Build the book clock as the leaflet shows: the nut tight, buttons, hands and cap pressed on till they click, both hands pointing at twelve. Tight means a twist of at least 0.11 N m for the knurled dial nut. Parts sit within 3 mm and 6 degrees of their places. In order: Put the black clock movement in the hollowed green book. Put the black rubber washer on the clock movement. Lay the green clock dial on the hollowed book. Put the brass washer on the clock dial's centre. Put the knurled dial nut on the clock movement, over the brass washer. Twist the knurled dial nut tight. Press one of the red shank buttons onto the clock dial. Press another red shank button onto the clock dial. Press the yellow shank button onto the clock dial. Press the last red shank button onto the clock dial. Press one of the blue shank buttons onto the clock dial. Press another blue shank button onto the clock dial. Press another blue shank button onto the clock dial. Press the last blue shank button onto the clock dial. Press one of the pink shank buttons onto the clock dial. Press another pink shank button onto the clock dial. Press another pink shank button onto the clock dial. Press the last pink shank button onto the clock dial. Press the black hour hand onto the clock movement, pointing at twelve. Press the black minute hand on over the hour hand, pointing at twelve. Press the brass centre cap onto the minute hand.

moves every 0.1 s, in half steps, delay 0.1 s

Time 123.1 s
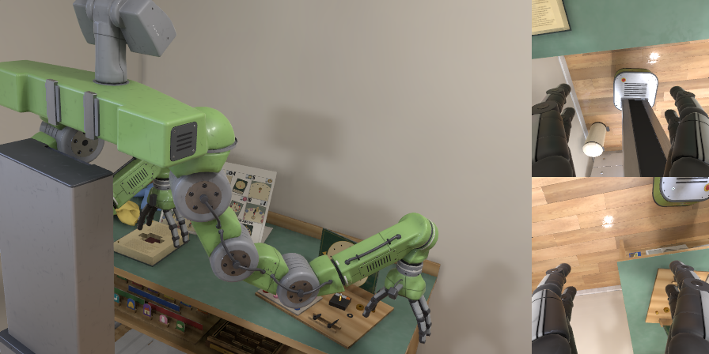C522 R600704525500600500418500557126t518426647i518574647m482574647r482426647e530668507 L441696601500600500582500443126t518574647i518426647m482426647r482574647e392660547

R497498499 L497500499
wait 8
R498496497499498498500 L495498503t500499500i500501500m500501500r500499500
R503496486492492495500t500506500i500494500m500494500r500506500 L483500522508496505500t500494500i500506500m500506500r500494500
R508494474482484490500t500512500i500489500m500489500r500511500 L469500546519490512500t500488500i500512500m500512500r500488500e508516509
R514492461473476486500t500511500i500489500m500489500r500511500e488500507 L456498570528484516500t500489500i500511500m500511500r500489500e513524513
R521490453465472484500t500509499i500490499m500490499r500510499 L446494586533482520500t500491500i500511500m500511500r500489500e515524517
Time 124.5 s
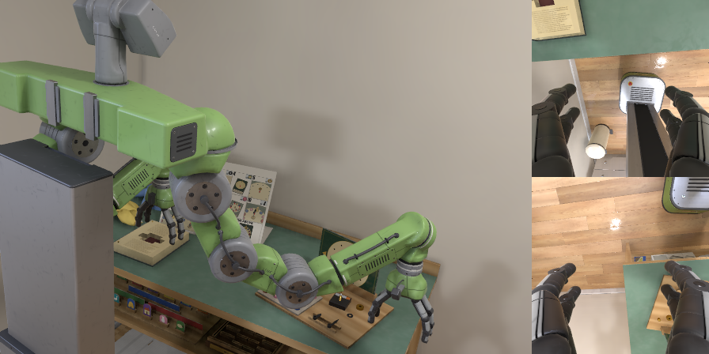C522 R602703519507599489413511547110t518437647i518563647m482563647r482437647e529669507 L435696610492599511585512449109t518563647i518437647m482437647r482563647e393663548

R526482450461468481500t500506500i500489500m500489500r500511500e494502506 L438486600539480523500t500494500i500511500m500511500r500489500e515520517
R528474449455464480500t500505500i500489500m500489500r500511500 L432480605545480525500t500495500i500511500m500511500r500489500
R530462452454464481500t500505500i500488500m500488500r500512500 L433468607548480525500t500495500i500511500m500511500r500489500
R531458454452464482500t500507500i500489497m500489497r500511497 L434460604549482524500t500493500i500511500m500511500r500489500
R531448458450466483500t500508500i500489492m500489492r500511492 L436450601550484521500t500492500i500511500m500511500r500489500
